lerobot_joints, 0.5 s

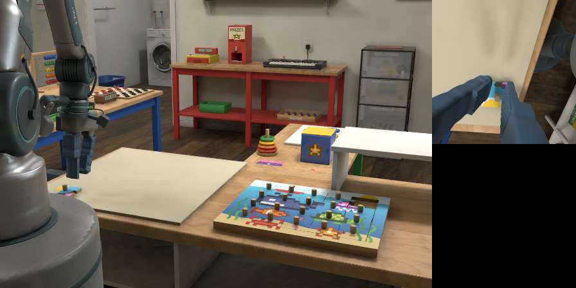R joints -29 32 121 5 35 -70, 396 215 65, -14 -2 -99, -99 -8 14, 20. Torso joints 175. Base. Camera -434 -660 461, 83 49 -27, 50 -86 0
{"j1.pos": -28.8, "j2.pos": 31.6, "j3.pos": 120.8, "j4.pos": 4.8, "j5.pos": 35.4, "j6.pos": -69.9, "grip.pos": 22, "t1.pos": 174.7, "forward.pos": 0.0, "left.pos": 0.0, "turn_left.pos": 0.0}

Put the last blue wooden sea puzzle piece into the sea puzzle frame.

{"j1.pos": -33.0, "j2.pos": 33.8, "j3.pos": 119.8, "j4.pos": 5.8, "j5.pos": 34.2, "j6.pos": -71.8, "grip.pos": 22, "t1.pos": 174.7, "forward.pos": 0.2, "left.pos": 0.2, "turn_left.pos": 0.0}
